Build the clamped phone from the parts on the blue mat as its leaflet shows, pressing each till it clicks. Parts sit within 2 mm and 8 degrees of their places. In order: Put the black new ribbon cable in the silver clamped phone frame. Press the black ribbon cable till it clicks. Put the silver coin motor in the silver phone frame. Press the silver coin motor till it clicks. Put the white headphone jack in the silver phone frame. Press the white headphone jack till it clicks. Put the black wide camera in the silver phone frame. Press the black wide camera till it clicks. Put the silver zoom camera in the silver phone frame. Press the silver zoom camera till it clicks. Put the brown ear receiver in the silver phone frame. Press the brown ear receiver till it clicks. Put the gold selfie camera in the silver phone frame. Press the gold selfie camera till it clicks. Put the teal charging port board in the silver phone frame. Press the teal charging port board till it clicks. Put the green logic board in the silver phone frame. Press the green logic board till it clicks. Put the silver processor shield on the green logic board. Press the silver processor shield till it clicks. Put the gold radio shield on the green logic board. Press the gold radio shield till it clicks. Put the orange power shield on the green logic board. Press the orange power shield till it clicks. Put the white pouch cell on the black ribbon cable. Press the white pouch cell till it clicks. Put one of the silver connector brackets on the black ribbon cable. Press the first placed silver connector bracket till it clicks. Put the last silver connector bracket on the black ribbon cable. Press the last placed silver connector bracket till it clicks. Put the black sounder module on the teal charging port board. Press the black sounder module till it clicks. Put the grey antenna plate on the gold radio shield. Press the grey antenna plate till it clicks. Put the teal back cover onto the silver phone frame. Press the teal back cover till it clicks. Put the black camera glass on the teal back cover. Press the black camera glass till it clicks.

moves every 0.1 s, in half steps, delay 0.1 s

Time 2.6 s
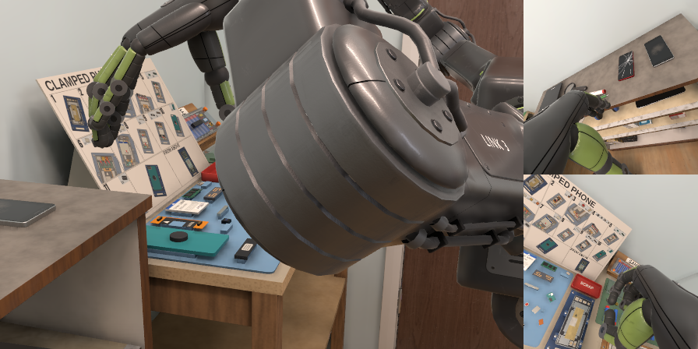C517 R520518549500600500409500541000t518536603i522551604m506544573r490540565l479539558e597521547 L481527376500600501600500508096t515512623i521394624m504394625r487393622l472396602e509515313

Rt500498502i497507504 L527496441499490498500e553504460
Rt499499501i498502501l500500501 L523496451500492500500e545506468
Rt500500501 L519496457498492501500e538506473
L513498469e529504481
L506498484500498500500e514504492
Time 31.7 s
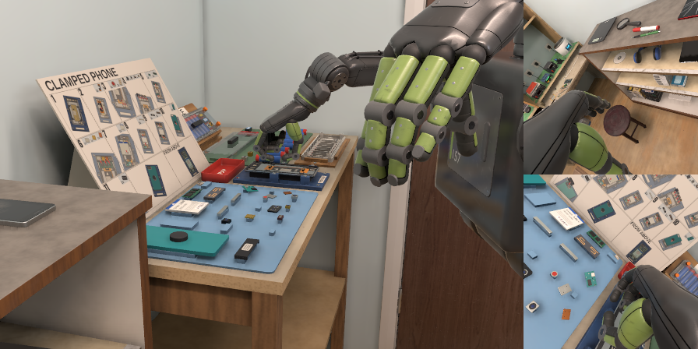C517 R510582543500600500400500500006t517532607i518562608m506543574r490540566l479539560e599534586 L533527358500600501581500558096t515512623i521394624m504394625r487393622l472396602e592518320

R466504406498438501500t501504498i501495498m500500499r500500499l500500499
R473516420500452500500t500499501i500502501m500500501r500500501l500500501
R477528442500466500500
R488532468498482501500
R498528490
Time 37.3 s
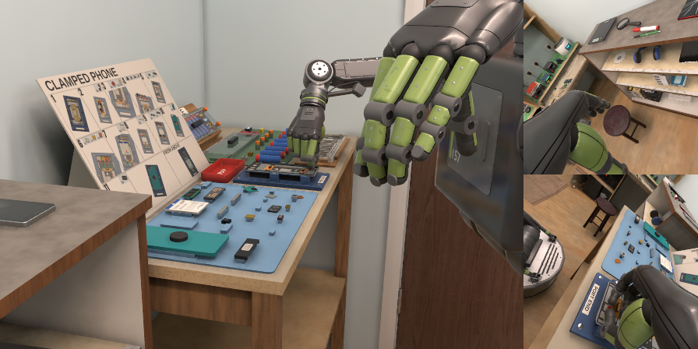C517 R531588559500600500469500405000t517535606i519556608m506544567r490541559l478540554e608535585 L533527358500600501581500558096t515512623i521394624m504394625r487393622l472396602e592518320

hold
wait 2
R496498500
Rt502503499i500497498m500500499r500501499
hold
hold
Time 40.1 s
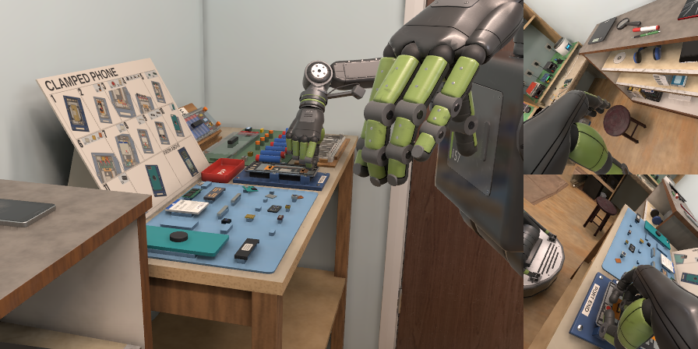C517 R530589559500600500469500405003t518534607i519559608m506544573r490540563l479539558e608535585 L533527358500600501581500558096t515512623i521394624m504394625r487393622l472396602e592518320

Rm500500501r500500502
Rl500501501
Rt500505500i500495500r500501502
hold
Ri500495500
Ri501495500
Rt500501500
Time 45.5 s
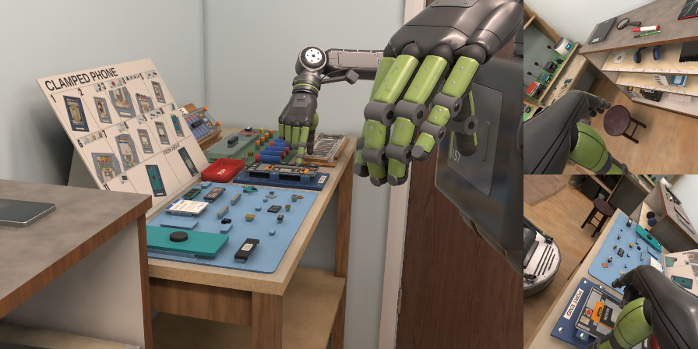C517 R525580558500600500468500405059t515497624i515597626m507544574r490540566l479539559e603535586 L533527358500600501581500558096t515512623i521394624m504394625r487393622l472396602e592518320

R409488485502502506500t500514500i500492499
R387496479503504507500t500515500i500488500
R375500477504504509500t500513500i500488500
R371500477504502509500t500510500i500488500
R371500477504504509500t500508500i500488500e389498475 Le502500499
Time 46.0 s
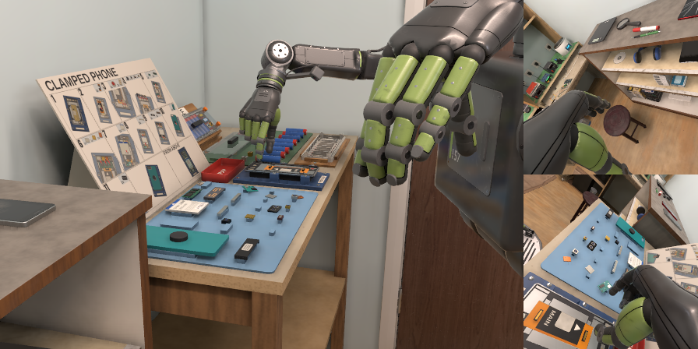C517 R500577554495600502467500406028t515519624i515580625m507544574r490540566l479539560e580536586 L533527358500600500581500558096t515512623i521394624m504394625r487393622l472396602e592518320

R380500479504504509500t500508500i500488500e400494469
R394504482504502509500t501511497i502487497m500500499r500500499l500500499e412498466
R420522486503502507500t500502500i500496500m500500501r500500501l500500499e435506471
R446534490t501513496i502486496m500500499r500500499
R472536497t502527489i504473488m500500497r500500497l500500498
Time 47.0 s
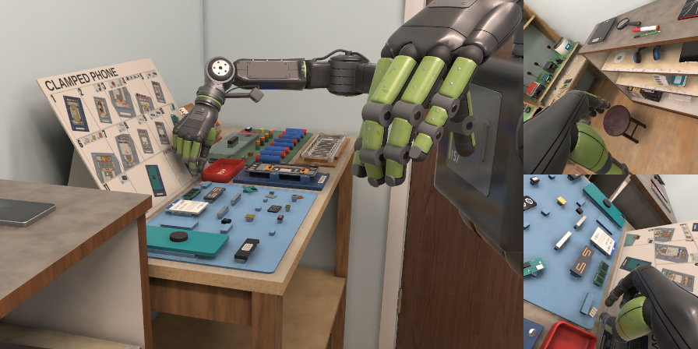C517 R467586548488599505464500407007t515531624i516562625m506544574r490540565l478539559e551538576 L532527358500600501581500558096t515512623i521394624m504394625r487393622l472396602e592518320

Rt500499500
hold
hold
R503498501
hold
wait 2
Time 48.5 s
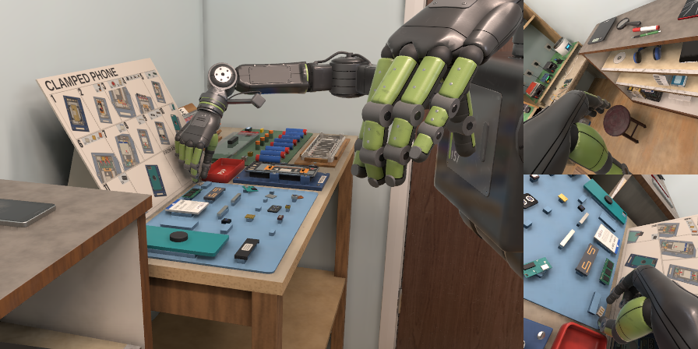C517 R468590548490599504461500408011t515528624i515565625m506544574r490540566l478539559e553539576 L532527358500600501581500558096t515512623i521394624m504394625r487393622l472396602e592518320

R502508499
hold
R500502500t500501500
hold
hold
Rt501501500
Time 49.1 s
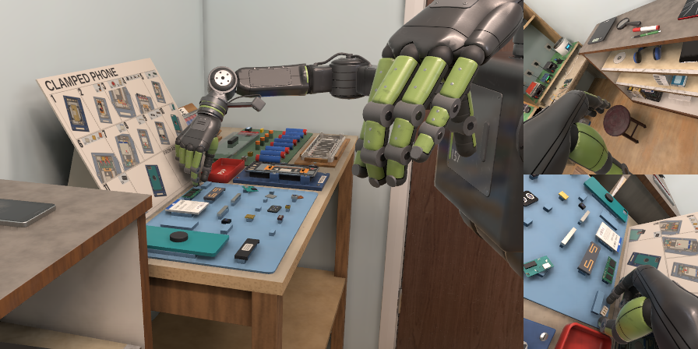C517 R468592548491599504460500408011t515529624i515565625m506544574r490540566l478539559e552540576 L532527358500600501581500558096t515512623i521394624m504394625r487393622l472396602e592518320

hold
hold
Ri500500501
hold
hold
hold
Rt500499500
hold
Ri500501500
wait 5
Ri500501499
Rt500503500i500496499
Rt500505500i500495500
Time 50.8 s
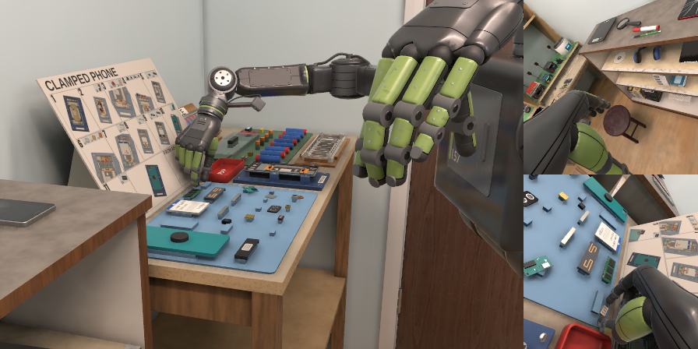C517 R468592548490599504461500408011t515528624i515565625m506544574r490540566l478539559e552540576 L532527358500600501581500558096t515512623i521394624m504394625r487393622l472396602e592518320

Ri500497500
R502500499t500505500i500496500
Rt500505500i501495500
Rt500505500
Rt501506500i501495500
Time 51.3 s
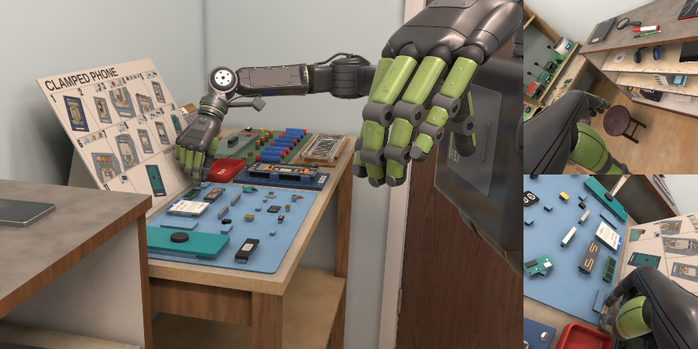C517 R468592548491599504460500408004t514533625i516559625m506544574r490540566l478539559e553540576 L532527358500600501581500558096t515512623i521394624m504394625r487393622l472396602e592518320

Rt501502499i500498499
R500502500t501504498i500496498m500500498r500500499l501500499
Rm500500497r500500497l501501498
Rt501505499i501496499m500500497
Rt500503500m500500497l500500498
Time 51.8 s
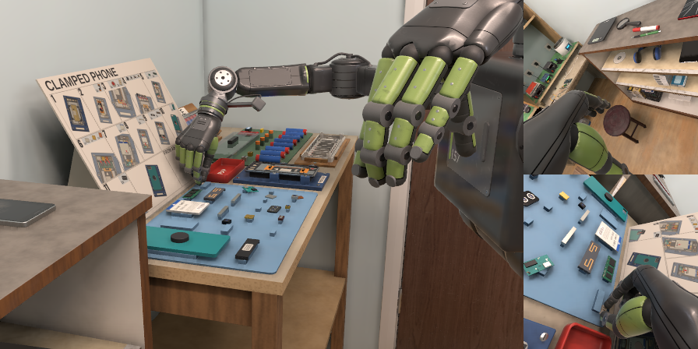C517 R468592548491599504461500408000t515537624i516555624m506544572r490540565l479539559e553540576 L532527358500600501581500558096t515512623i521394624m504394625r487393622l472396602e592518320

Ri500498500r500501498l500500498
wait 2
R501502502
R501500502
R500494500
R500490500
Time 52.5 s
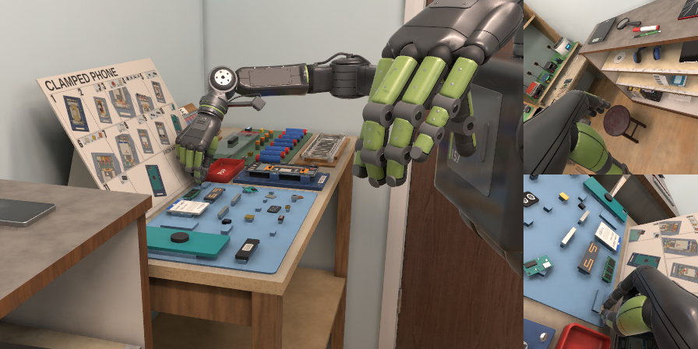C517 R468591548491599504461500408000t515539624i516554625m506544570r490541562l479540556e553540576 L532527358500600501581500558096t515512623i521394624m504394625r487393622l472396602e592518320

R500486500
R500482500
Rt500503501i500498501m500499505r500499504l500499504
R500494500
Rt500504500i500497500m500500504
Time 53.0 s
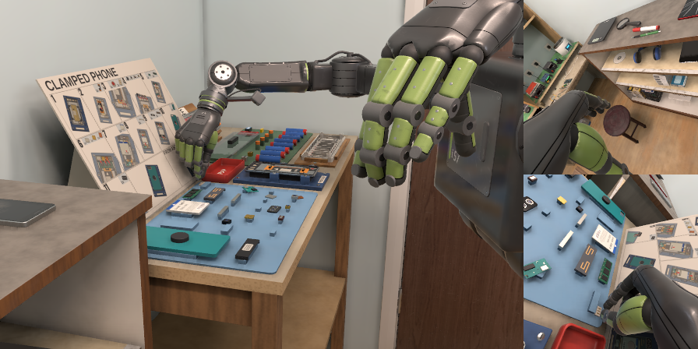C517 R468588548491599504461500408000t515540625i516553626m506543572r490540564l479539558e553539576 L532527358500600501581500558096t515512623i521394624m504394625r487393622l472396602e592518320

Rt501505498i501495498m500501500l500501500
R502498499500514500500t501503499i501497499m500500499
R504500498497540499500t500495499i499504500
R506500499495556498500t500488500i499512500m500500501l501500501
R506498499495562498500t500486500i498515500m500500501
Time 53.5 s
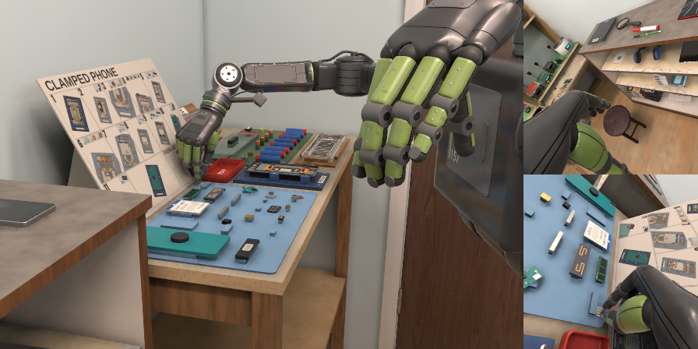C517 R468589548492600505444500417000t515539624i516554626m506543573r490540565l478540559e555539578 L532527358500600501581500558096t515512623i521394624m504394625r487393622l472396602e592518320

R504498498495562498500t500489500
R504498498495562498500
R504498498495562498500
R504498498495564498500
R504500498497564497500
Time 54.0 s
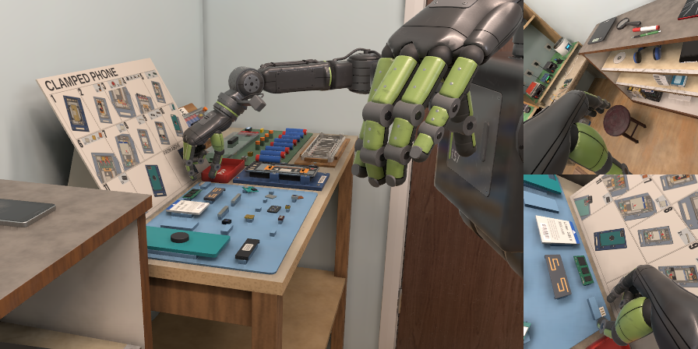C517 R470589548497600503408498462015t515526624i515568626m506544574r490540566l479539560e563537581 L532527358500600501581500558096t515512623i521394624m504394625r487393622l472396602e592518320

R504500498497564497500
R504500498495562498500e488492498
R503498501495562498500
R503498501497550499500
hold
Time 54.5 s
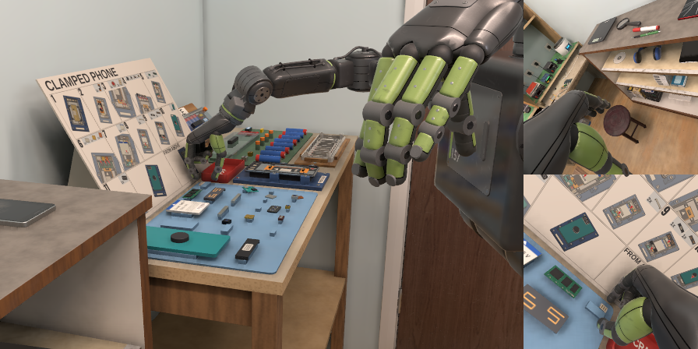C517 R471589548500600501402499519015t515526624i515568626m506544574r490540566l479539560e562536581 L532527358500600501581500558096t515512623i521394624m504394625r487393622l472396602e592518320

R499498498500506500500
hold
hold
R501506502
R501510502
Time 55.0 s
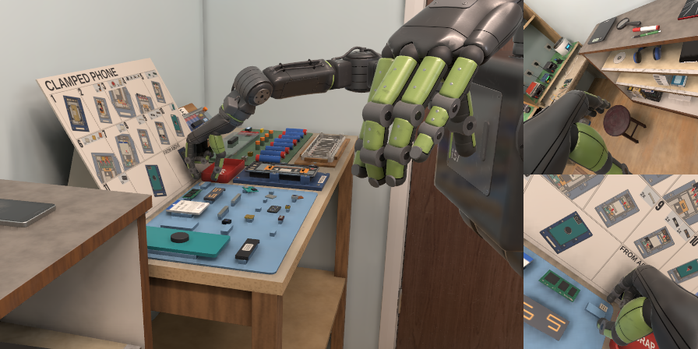C517 R471589547500600500403499525015t515526624i515568626m506544574r490540566l479539560e561536580 L532527358500600501581500558096t515512623i521394624m504394625r487393622l472396602e592518320

R501512502
R503510501
R504506500
R504502498
R504500498
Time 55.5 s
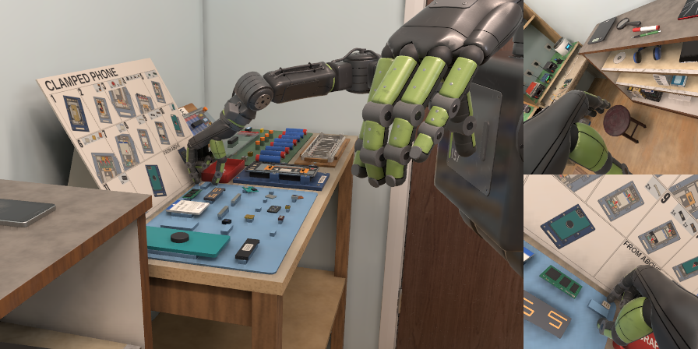C517 R471591548500600501403500525015t515526624i515568626m506544574r490540566l479539560e561537580 L532527358500600501581500558096t515512623i521394624m504394625r487393622l472396602e592518320

R506500498
R506500498499500498500
R504500498i500499499
hold
hold
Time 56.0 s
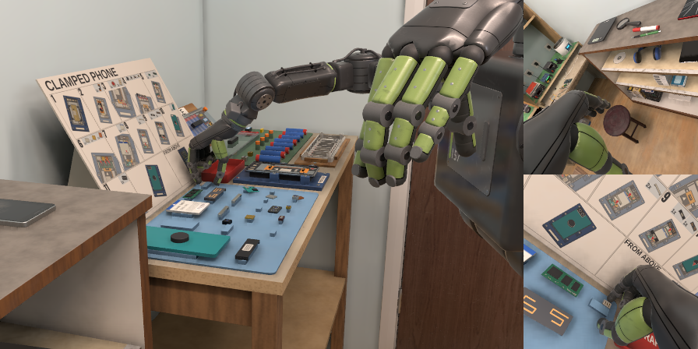C517 R472592547500600500403500525015t515526624i515568625m506544574r490540566l479539560e562537581 L532527358500600501581500558096t515512623i521394624m504394625r487393622l472396602e592518320

R497498497i500499500
R492498492t500501500
R491498484t501507499i501495499m500500499r500500499l500500499
R496498480t500500501i500501500m500500499r500500501l500499500
R503498481t500498500m500500501
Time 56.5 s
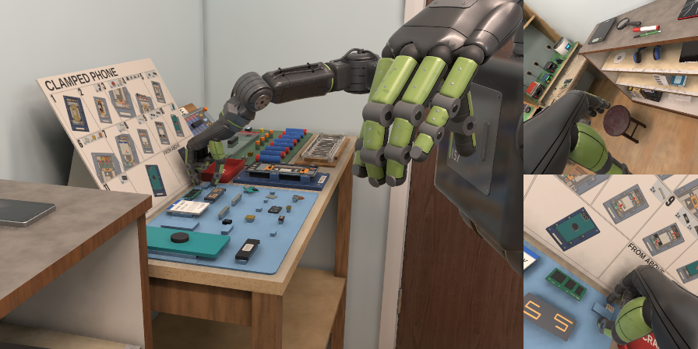C517 R471592545500600500403500525010t516529624i516565625m506543574r490540565l479539559e560537580 L532527358500600501581500558096t515512623i521394624m504394625r487393622l472396602e592518320

R510500487m500500501r500500501
R512500493
R509498501
R506498504
R503500507
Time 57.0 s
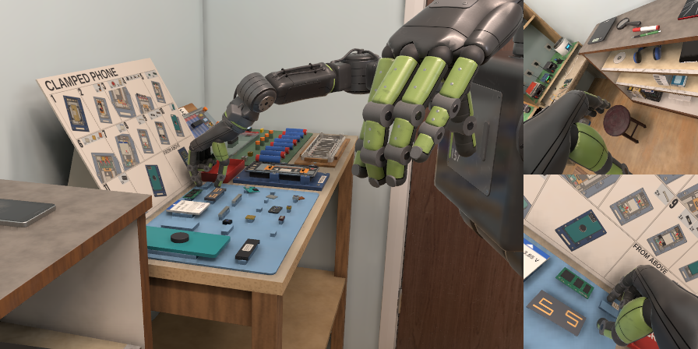C517 R473592543500600500403500525015t515526624i515568625m506544575r490540566l479539560e560537580 L532527358500600501581500558096t515512623i521394624m504394625r487393622l472396602e592518320

R502500510
R503498512
R503498512
R503500512
R504500509
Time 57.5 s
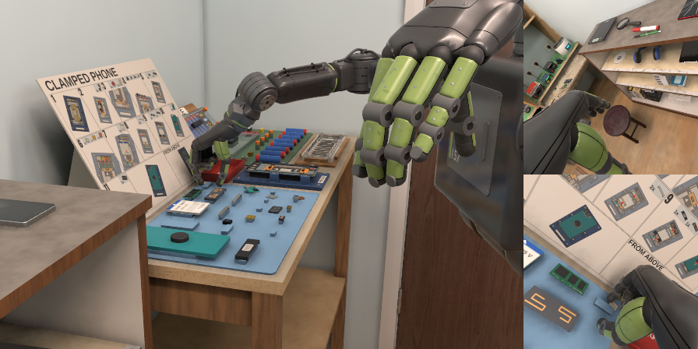C517 R474592546500600500403500525015t515525624i515568625m506544575r490540566l479539560e562537581 L532527358500600501581500558096t515512623i521394624m504394625r487393622l472396602e592518320

R504498509
R501498508
R501500506
hold
hold
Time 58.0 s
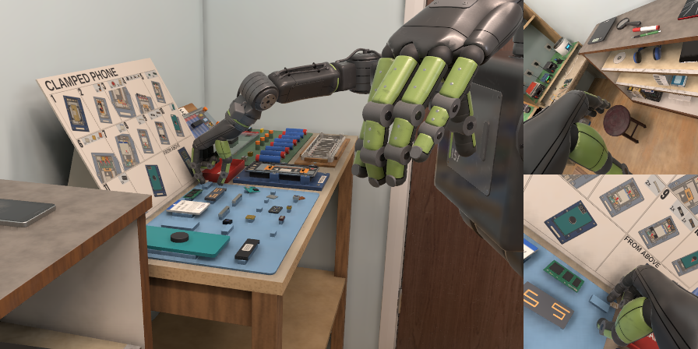C517 R474592548500600500403500525015t515525624i515568625m506544575r490540566l479539560e563537581 L532527358500600501581500558096t515512623i521394624m504394625r487393622l472396602e592518320

R499496498
R497494499
R492490501
R488488507
R487490516
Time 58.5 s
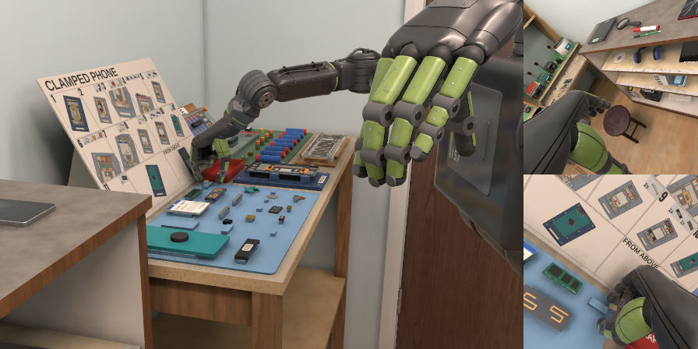C517 R473590548500600500403500525015t515525624i515568625m506544575r490540566l479539560e562537581 L532527358500600501581500558096t515512623i521394624m504394625r487393622l472396602e592518320

R488496523
R493500518
R498500510
hold
hold
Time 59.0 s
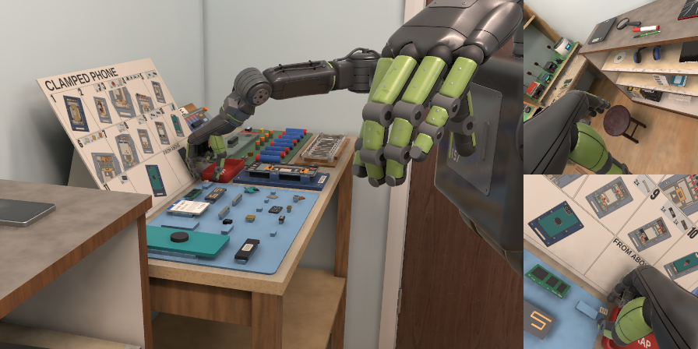C517 R471590552500600500403500525015t515525624i515568625m506544575r490540566l479539560e563537581 L532527358500600501581500558096t515512623i521394624m504394625r487393622l472396602e592518320

R500500500
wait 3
R504500498498502496500
R507502497498504494500
R509504496
R507504497
R506502499
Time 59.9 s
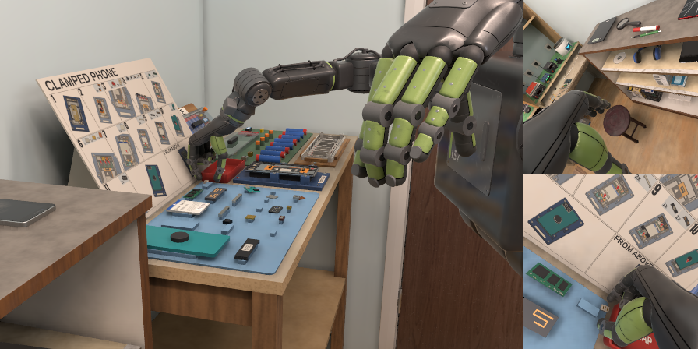C517 R472591552503600499404503526015t515525624i515568625m506544575r490540566l479539560e562537581 L532527358500600501581500558096t515512623i521394624m504394625r487393622l472396602e592518320

R506500499
R508500499
R510500498
R512500497
R509498496
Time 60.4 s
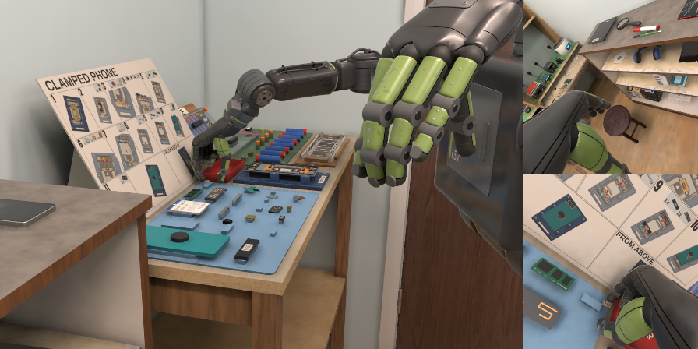C517 R474591551503600499404503526015t515525624i515568625m506544575r490540566l479539560e564537582 L532527358500600501581500558096t515512623i521394624m504394625r487393622l472396602e592518320

hold
hold
hold
R506500499499500498500
R514500496
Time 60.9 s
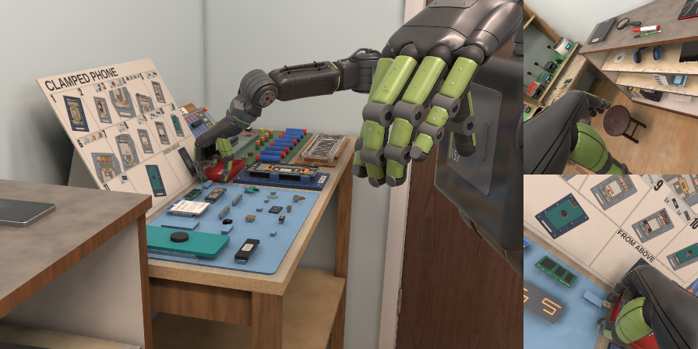C517 R476591551503600499404503526015t515525624i515568625m506544575r490540566l479539560e565537582 L532527358500600501581500558096t515512623i521394624m504394625r487393622l472396602e592518320

R519498494
R524498494
R525498493
R525500493
R527500491
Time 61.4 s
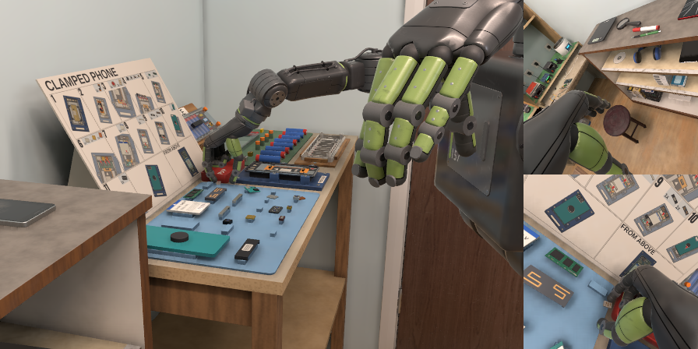C517 R481591549503600499404503527015t515525624i515568625m506544575r490540566l479539560e568537583 L532527358500600501581500558096t515512623i521394624m504394625r487393622l472396602e592518320

R526498489
R524498490
R520500491
R517500495
R514498496
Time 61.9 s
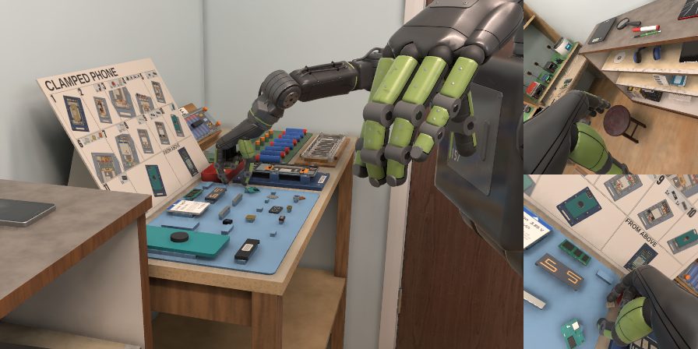C517 R488591547503600499404503526015t515525624i515568625m506544575r490540566l479539560e573537584 L532527358500600501581500558096t515512623i521394624m504394625r487393622l472396602e592518320

R509498496
hold
R500496500
R496490502
R492484501
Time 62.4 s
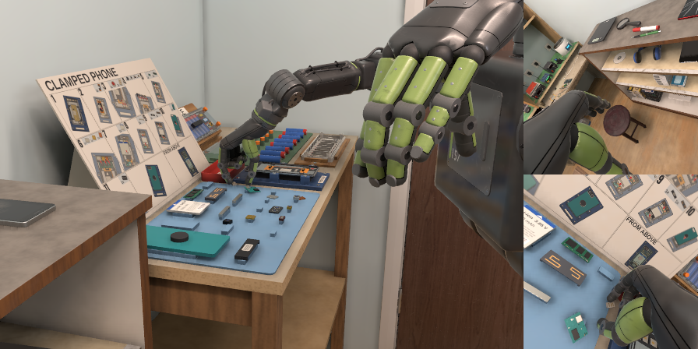C517 R489591547504600499404504526015t515525624i515568625m506544575r490540566l479539560e574537585 L532527358500600501581500558096t515512623i521394624m504394625r487393622l472396602e592518320

R489480500
R492480501
R494484501
R496490502
R498496501
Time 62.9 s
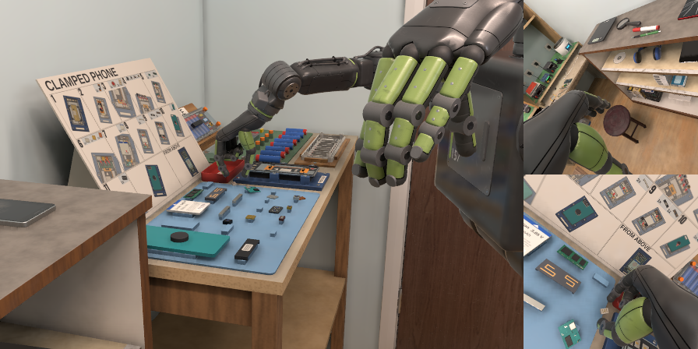C517 R487586547504600499404504526015t515525624i515568625m506544575r490540566l479539560e573536584 L532527358500600501581500558096t515512623i521394624m504394625r487393622l472396602e592518320

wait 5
R498500501
hold
hold
hold
Rt500499501i500502501
Rt500491502i499511502
Rt500478502i499524502
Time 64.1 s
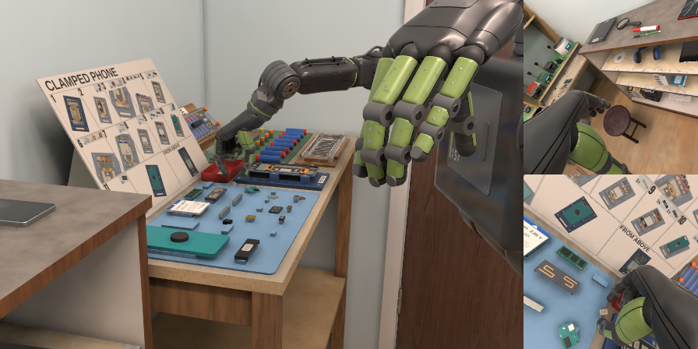C517 R487587547504600499404504526016t515525624i515569625m506544575r490540566l479539560e573536584 L532527358500600501581500558096t515512623i521394624m504394625r487393622l472396602e592518320

Rt500469499i500531498
Rt500472497i501525496
hold
hold
hold
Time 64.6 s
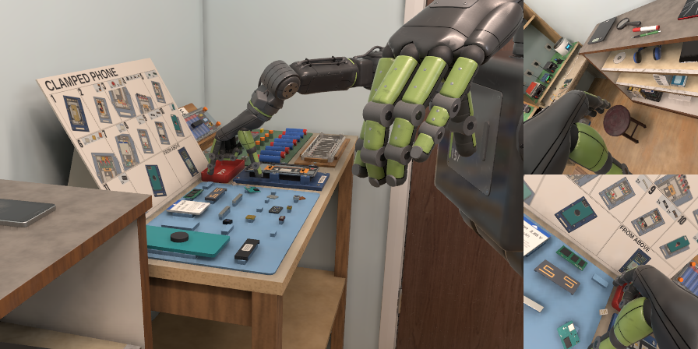C517 R487587547504600499404504526068t515490624i515604624m506543575r490540566l479539560e573536584 L532527358500600501581500558096t515512623i521394624m504394625r487393622l472396602e592518320

hold
Rt500499500
hold
Rt500504501i500493501
R500498500501496502500t500513502i500482498
R498498501501490502500t500514501i500483496
R499500503500488500500t500511501i500485487
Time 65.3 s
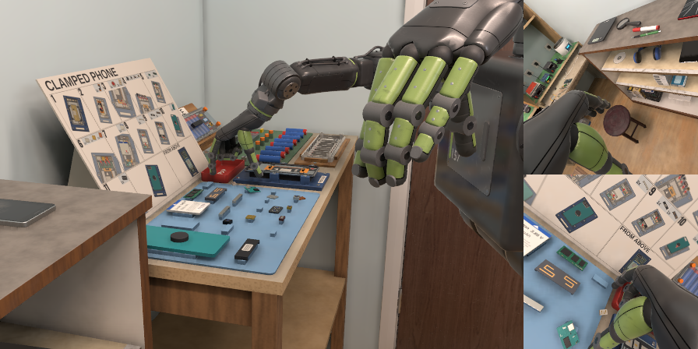C517 R487586547503600499403503524058t515495624i515591624m506543575r490540566l479539560e573536584 L532527358500600501581500558096t515512623i521394624m504394625r487393622l472396602e592518320

R500500504500488500500t500506500i501488485
R499498503501488502500i501490489
R499498503501488502500t500500497i501490495
R499500503499488503500t500504494i501490499
R499500503498488501500t501510486i502488500
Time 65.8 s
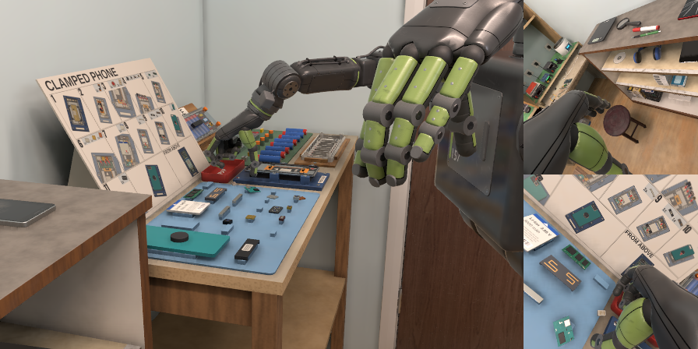C517 R487586548502600500401502513039t515504624i517572608m506543575r490540566l479539560e575536585 L532527358500600501581500558096t515512623i521394624m504394625r487393622l472396602e592518320

R499498503500488500500t501512484i501495500
R499498503501486502500t501510487i501495500
R499498503501486502500t501509494i500497500
R499498503501488502500t501509498
R499498503500488500500t501511500
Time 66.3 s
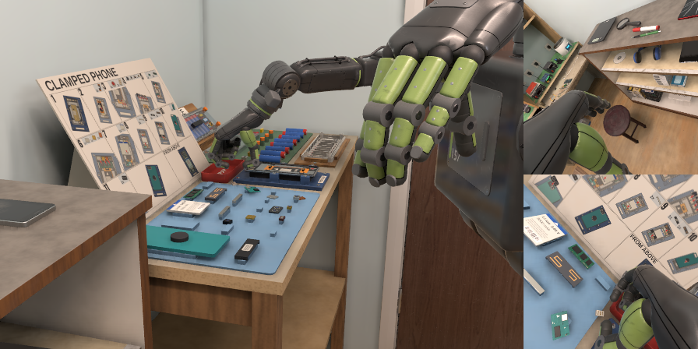C517 R486586549501600500400501501017t517521607i518562608m506543575r490540566l479539560e577536585 L532527358500600501581500558096t515512623i521394624m504394625r487393622l472396602e592518320

R499500503498488501500t500508500i500498499
R499500503499488503500t501509496i502489494m500500498r500501498l500501498
R499500503501488502500t500502500i499500500m500500499r500501500l500501500
R499502503t500501500i499503501
R498504501i499506503m500500501r500500501l500500501
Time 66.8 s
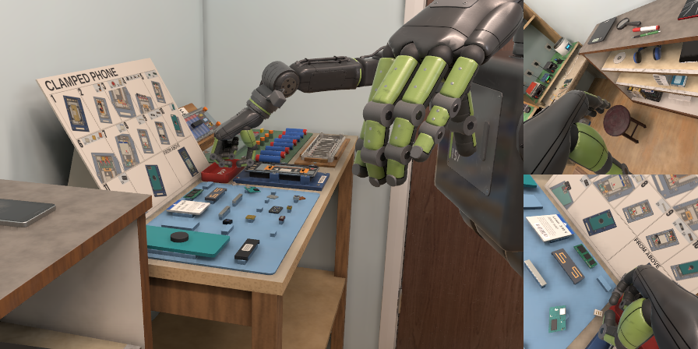C517 R486587550500600500401500490003t518532605i519557606m506543573r490541566l479539559e579536585 L533527358500600501581500558096t515512623i521394624m504394625r487393622l472396602e592518320

R500506500
R500506500
R500506500
R500504500
R499504498
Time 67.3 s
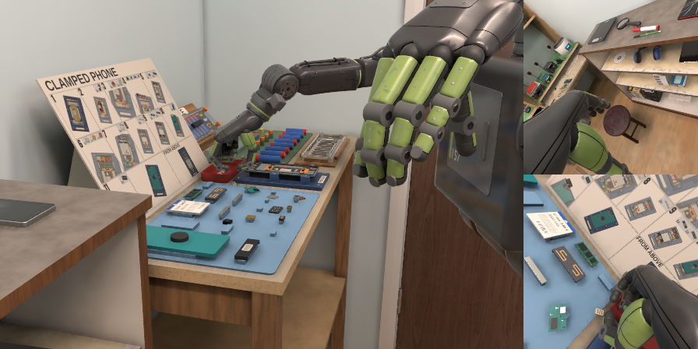C517 R486588550500600500401500490005t517532606i518561608m506543574r490541566l479539560e579536585 L532527358500600501581500558096t515512623i521394624m504394625r487393622l472396602e592518320

R499506498
R500506500
R500506500
R500504500
R499504498
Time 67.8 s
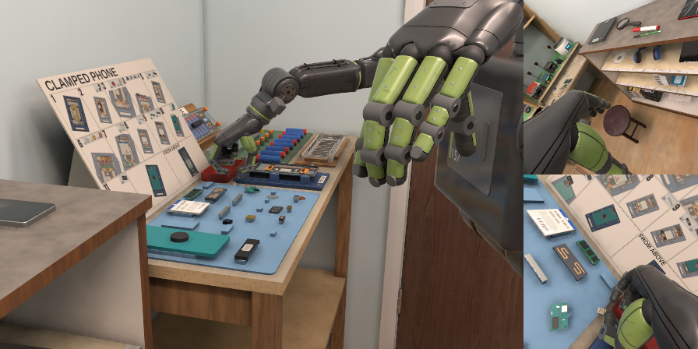C517 R486590550500600500401500490005t517532606i518561608m506543574r490541566l479539560e578537585 L532527358500600501581500558096t515512623i521394624m504394625r487393622l472396602e592518320

hold
R500502500
hold
hold
R501506497
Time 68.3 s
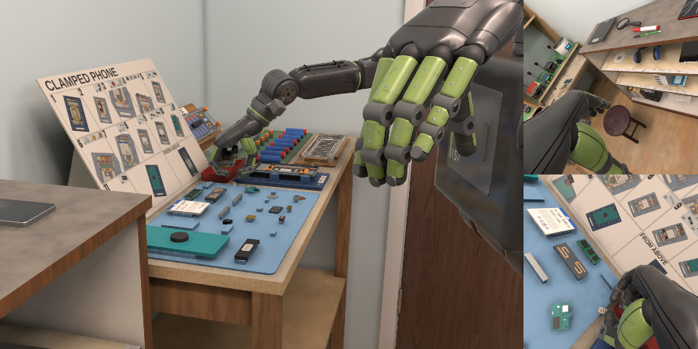C517 R486591550500600500401500490005t517532606i518561608m506543574r490541566l479539560e578537585 L532527358500600501581500558096t515512623i521394624m504394625r487393622l472396602e592518320

R501516497
R501518497
R501516497
R499512498
R499508498
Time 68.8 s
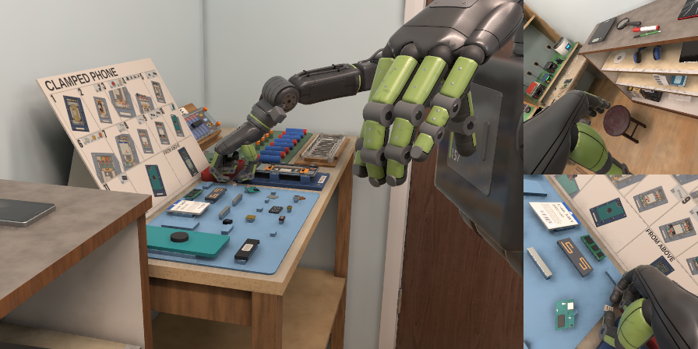C517 R486595549500600500401500490005t517532606i518561608m506543574r490541566l479539560e578537585 L532527358500600501581500558096t515512623i521394624m504394625r487393622l472396602e592518320

hold
R500500500
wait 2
Rt500505500i500495500
R500500500
Ri500495500
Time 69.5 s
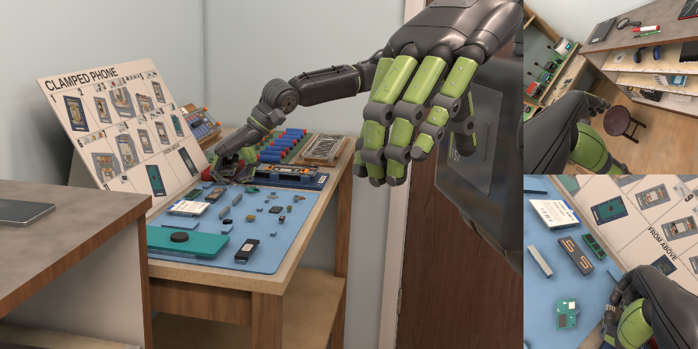C517 R486596549500600500401500490002t517534606i518559608m506543574r490541566l479539560e578537585 L532527358500600501581500558096t515512623i521394624m504394625r487393622l472396602e592518320

Ri501495500
Rt500499500i500497500
Rt500499499i500498498r500500499l500500499
Rt501502498i501497497m500500497r500500497l500500497
Rl501500497
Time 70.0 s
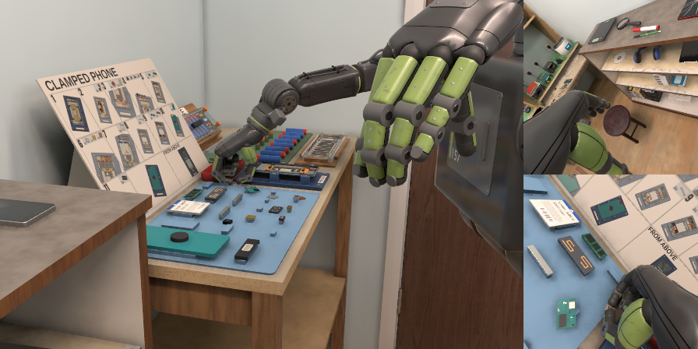C517 R486596549500600500401500490000t517535606i519555608m506543574r490541566l478539559e578537585 L532527358500600501581500558096t515512623i521394624m504394625r487393622l472396602e592518320

Rt501504498i501496499m500500497r500500497
Rm500500497r500500497l501501498
Rm500500497l500500498
Rm500500497r500500497l500500498
Rm500500497r500500497l500500498
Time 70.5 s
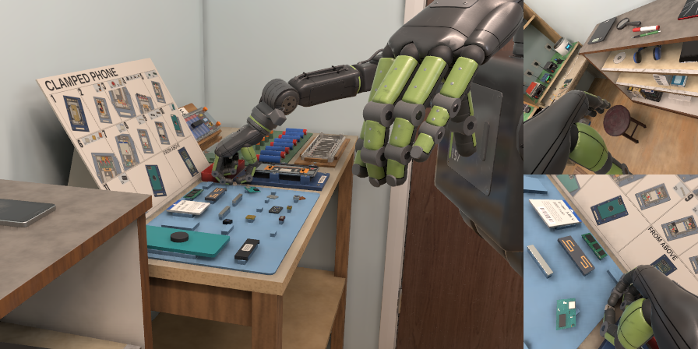C517 R486596549500600500401500490000t518535606i519555608m506543569r490541561l479540555e578537585 L532527358500600501581500558096t515512623i521394624m504394625r487393622l472396602e592518320

hold
R500488500m500501498r499501498l500501498
R500472500
R508450503500494500500
R522434506500484500500
